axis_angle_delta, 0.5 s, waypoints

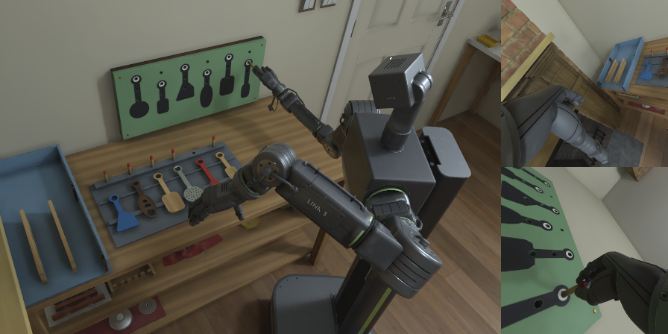R 376 -719 253, 52 -86 4, 53 36 77, 4, tips 13 32 104, 20 48 105, 5 48 105, -9 35 47, -18 35 43. L 505 290 547, 0 0 -100, -100 0 0, 81, tips 13 10 103, 18 -89 104, 3 -90 105, -11 -90 102, -24 -88 86. Base. Camera 511 854 1276, -7 -70 -71, -99 0 10

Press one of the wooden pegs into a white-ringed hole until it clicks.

right position: 0.6 -1.0 0.0; rotation: 0.73 0.68 -0.06 0.8; gripper: 0.0; thumb: 0.1 1.0 -0.4; index: -0.1 -0.5 -0.1; middle: 0.0 -0.5 -0.2; ring: 0.0 0.0 0.0; little: 0.1 -0.1 0.1
left position: 0.0 0.0 0.0; rotation: -0.45 -0.89 -0.02 0.1
base: 0.0 0.0 0.0
